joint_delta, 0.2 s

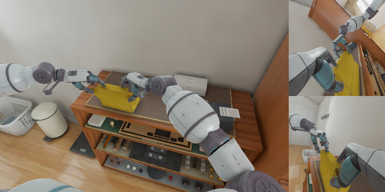R joints 94 59 -62 113 102 -38 -5, 700 -89 165, 3 53 -85, 60 67 43, 43, tips 21 14 154, 21 102 154, 9 54 93. L joints 111 64 -82 122 91 -22 -17, 686 80 168, 38 -40 -84, -28 81 -51, 43, tips 21 -14 153, 22 -101 155, 8 -54 93. Torso joints 389. Base. Camera 134 -401 715, 69 26 -68, 31 -95 -5

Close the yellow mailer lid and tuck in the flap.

R500494505491520480462499t500500500i501499500m500500501 L525477502472550413485501t500500500i500500500m500500501 B500500500
